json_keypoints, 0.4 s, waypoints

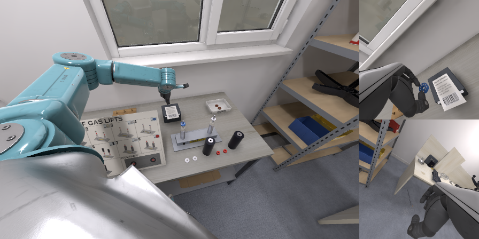R 503 -379 281, 0 0 -100, 41 -91 0, 22, tips 16 21 106, 17 72 108, 6 44 74. L 513 427 199, 1 1 -100, -48 -88 -1, 9, tips 18 -30 107, 18 -63 108, 6 -45 63. Base. Head 36 48. Camera 123 46 639, 54 39 -74, 59 -81 0
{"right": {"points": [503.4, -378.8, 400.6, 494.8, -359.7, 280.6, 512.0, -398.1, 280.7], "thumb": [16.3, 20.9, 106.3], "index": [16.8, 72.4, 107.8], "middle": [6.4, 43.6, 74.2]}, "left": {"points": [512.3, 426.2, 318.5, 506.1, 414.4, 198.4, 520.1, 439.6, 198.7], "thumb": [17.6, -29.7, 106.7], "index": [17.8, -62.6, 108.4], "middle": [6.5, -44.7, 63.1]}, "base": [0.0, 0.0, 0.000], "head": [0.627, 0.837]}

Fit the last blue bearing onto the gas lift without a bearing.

{"right": {"points": [503.4, -378.9, 400.5, 494.9, -359.7, 280.5, 512.1, -398.1, 280.5], "thumb": [16.2, 20.9, 106.3], "index": [16.9, 72.5, 107.7], "middle": [6.4, 43.6, 74.3]}, "left": {"points": [549.0, 283.7, 346.3, 541.5, 278.4, 226.3, 557.3, 290.7, 226.4], "thumb": [17.6, -35.6, 103.1], "index": [19.2, -52.6, 103.5], "middle": [6.5, -44.7, 63.0]}, "base": [0.1, 0.0, 0.000], "head": [0.626, 0.836]}
